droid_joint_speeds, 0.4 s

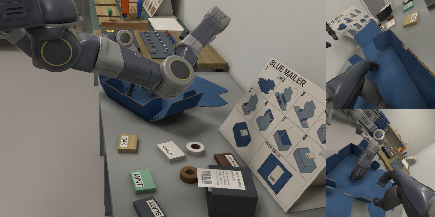R joints 24 74 -52 51 87 -82 -64, 634 -119 177, 13 7 -99, 16 98 9, 35, tips 15 22 124, 23 72 125, 7 71 125, -10 41 66, -21 39 59. L joints 16 49 -50 61 68 -75 -59, 550 24 11, 1 -2 -100, -13 99 -2, 96, tips 16 20 119, 21 -113 120, 4 -113 121, -12 -114 117, -28 -111 98. Torso joints 553. Base. Camera -312 -978 649, 62 64 -45, 74 -67 7

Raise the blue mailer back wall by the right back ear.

[-0.22, 0.09, 0.02, -0.56, 0.04, -0.06, -0.57, 0.63, 0.000, -0.007, 0.000, 0.000, 0.001, -0.001, 0.000, 0.009, 0.001, 0.000, -0.002, 0.002, -0.001, 0.000, 0.004, 0.00, 0.00, 0.00, 0.00, 0.00, 0.00, 0.00, 0.00, 0.000, 0.000, 0.000, 0.000, 0.000, 0.000, 0.000, -0.003, 0.000, 0.000, 0.000, 0.000, 0.000, 0.000, 0.000, 0.000, 0.000, 0.000, 0.000]
